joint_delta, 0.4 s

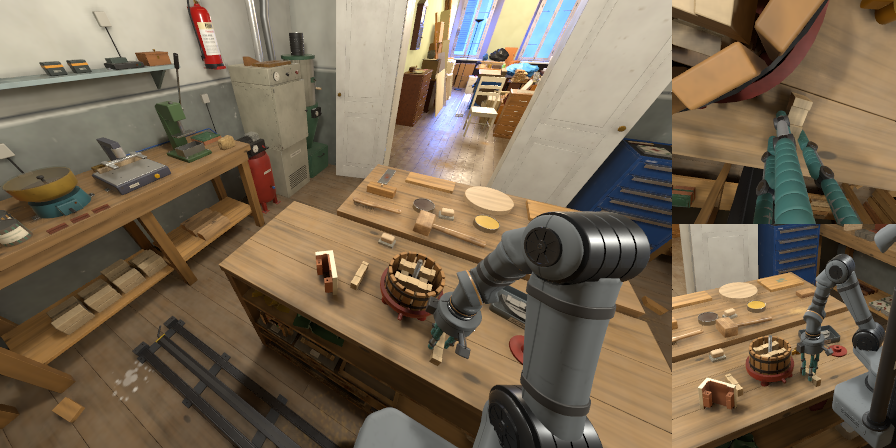R joints 14 -43 23 144 -4 14 -35, 418 72 30, 1 0 -100, 87 -49 1, 38. Torso joints 769. Base. Camera 14 209 761, 66 36 -66, 48 -88 0

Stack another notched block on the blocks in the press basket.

R554423409445462669475491
